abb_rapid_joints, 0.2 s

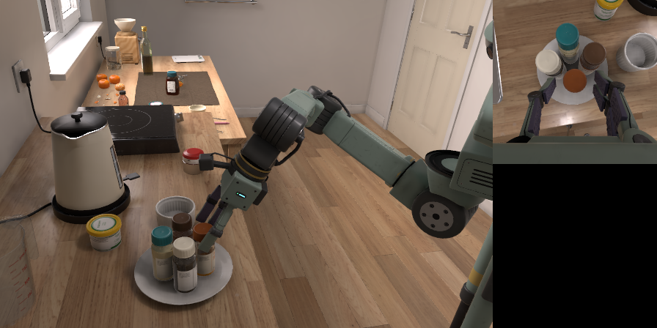R joints 8 110 -68 110 -90 93 69, 574 392 106, 39 28 -88, 58 -81 0, 66. Torso joints 584. Camera 191 863 574, 48 -74 -47, -83 -56 4
MoveAbsJ [8.2,110.3,-67.8,109.9,-90.0,93.2,69.4], vmax, fine, tool0;
g_MoveTo 65.9;
Set_torso [583.7];

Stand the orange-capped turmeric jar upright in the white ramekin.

MoveAbsJ [8.4,110.0,-67.7,109.8,-89.9,93.0,69.4], vmax, fine, tool0;
g_MoveTo 25.9;
